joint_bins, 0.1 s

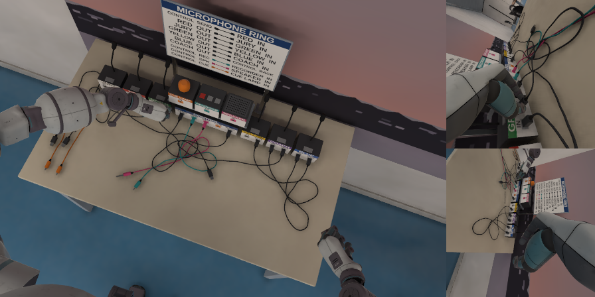R joints 43 112 -62 124 130 0 -99, 500 -560 275, 62 -35 -70, 49 87 0, 21, tips 21 29 153, 22 86 155, 9 54 93. L joints 83 45 -99 79 -52 22 79, 797 179 48, 52 -8 -85, 1 100 -9, 2, tips 19 -41 153, 25 -70 154, 9 -56 79. Torso joints 545. Base. Camera 218 -181 1477, 34 5 -94, 34 -94 7

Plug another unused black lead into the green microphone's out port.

128 128 128 128 128 128 128 45 128 128 128 128 128 128 128 128 128 128 128 128 128 128 128 128 0 130 127 127 128 128 128 128 128 128 128 128 128 128
